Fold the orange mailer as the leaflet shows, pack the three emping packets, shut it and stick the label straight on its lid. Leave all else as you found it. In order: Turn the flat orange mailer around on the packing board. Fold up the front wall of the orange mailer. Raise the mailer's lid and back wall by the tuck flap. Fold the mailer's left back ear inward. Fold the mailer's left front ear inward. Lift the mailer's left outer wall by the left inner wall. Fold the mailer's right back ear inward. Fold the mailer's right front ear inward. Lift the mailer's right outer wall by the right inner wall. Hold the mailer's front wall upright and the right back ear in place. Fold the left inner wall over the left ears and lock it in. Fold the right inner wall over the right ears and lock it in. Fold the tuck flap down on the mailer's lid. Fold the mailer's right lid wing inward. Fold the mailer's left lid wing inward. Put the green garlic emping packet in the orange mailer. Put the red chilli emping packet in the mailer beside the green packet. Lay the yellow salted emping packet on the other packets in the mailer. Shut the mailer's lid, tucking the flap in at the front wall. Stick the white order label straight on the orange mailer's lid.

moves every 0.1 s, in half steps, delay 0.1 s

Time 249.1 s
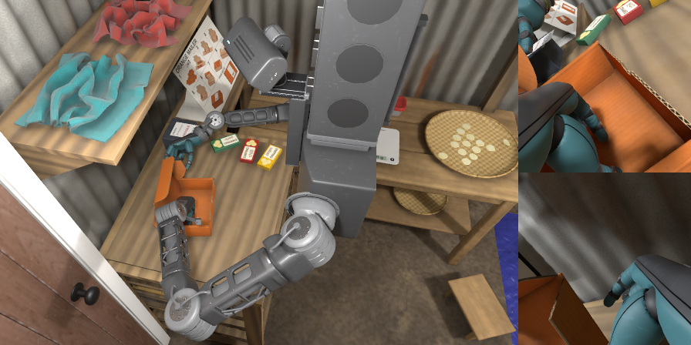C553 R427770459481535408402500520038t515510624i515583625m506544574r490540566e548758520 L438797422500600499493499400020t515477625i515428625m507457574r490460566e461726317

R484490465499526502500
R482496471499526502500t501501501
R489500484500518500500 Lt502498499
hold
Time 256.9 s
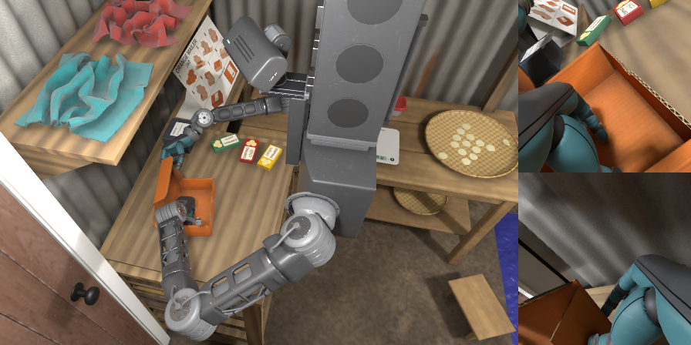C553 R423767454491537407402515515012t515528625i516566625m506544575r490540566e537749528 L438797422500600500493500400020t515478624i515429625m507457574r490460566e462726316

R507502488504538500500e538542467
R505502487504540500500t501500499e543574428
R504504489505546499500i499500501
R505506491507550500500i499502501
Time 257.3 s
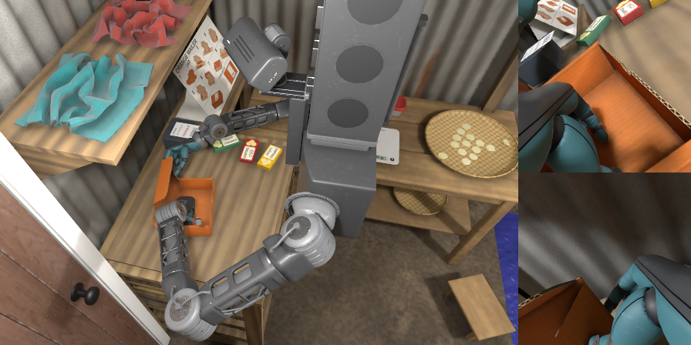C553 R423767452465540415410513542013t514527624i515566625m506544575r490540566e546761516 L438797423500600500493500400020t515478624i515429625m507457574r490460566e462727316

R503506490507554500500t501505499i500497499m500500499
R502508489508558498500t501510498i501490497m500500497r500500497
R501506494507544497500t502513498i502488497
R501506498504522498500i502489497m500500497r500500497
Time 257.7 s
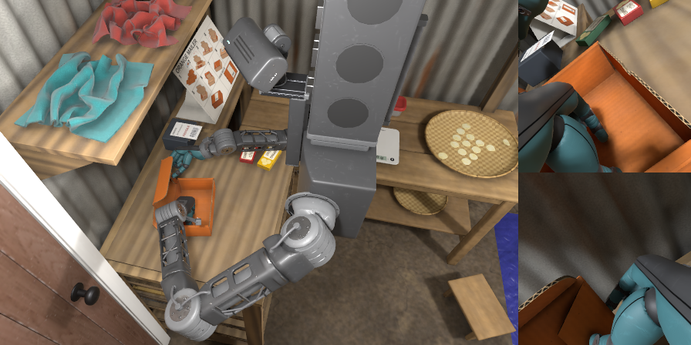C553 R422767451437543436432509573006t515532623i515564624m506544572r490541564e553774487 L438797422500600500493500400020t515478624i515429625m507457574r490460566e462727316

Rt501506499i501494499m500500497r500500497 Lt503497499
R502506501t501504499i500496499m500500497
Rt500501500i499499500m500500497r500500497
R502504501498484499500t499500500i499500500m500500497 Lt503496500
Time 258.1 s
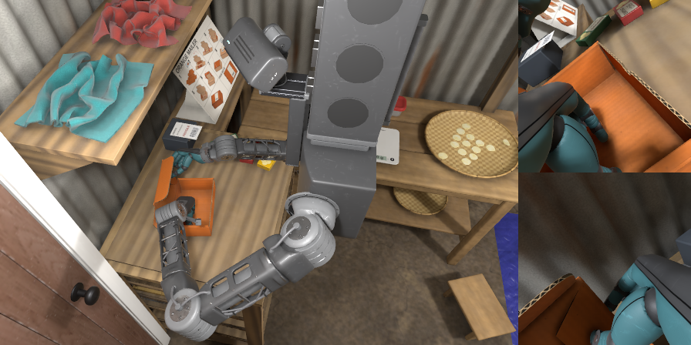C553 R422767451434544439436509576005t515533623i516563625m506544569r490541561e553774485 L438797423500600500493500400020t515478624i515429625m507457574r490460566e462727316

R502504504495458501500t500499500i500501500r500501499e482466617
R501500510492446502500t500498501i500501500m500500501r500501501 Lt503496500
R500498512493444500500t500498501m500500503r500500502
R499498509493446500500i500501500m500500503r500500503e444396653
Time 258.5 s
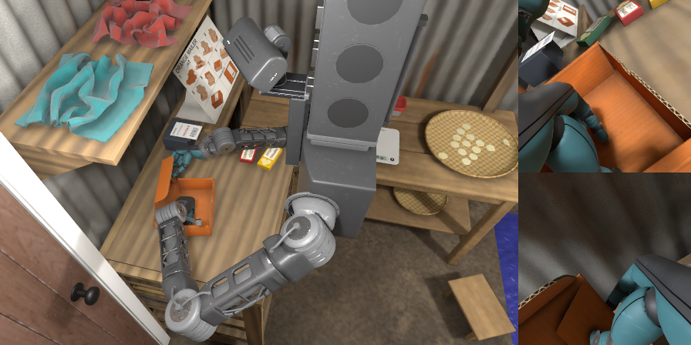C553 R423767451454541421417511554007t515532624i516565625m507544567r490541560e547764512 L438797423500600500493500400020t515478624i515429625m507457574r490460566e462727316

R497498512493454500500t500499500m500500503e443392627 Lt502495500
R496500514494462499500t500499500r500500502e449406586
R497502512495466497500m500500502e457434549
R496502511496468500500r500499501e467470516 Lt502495501
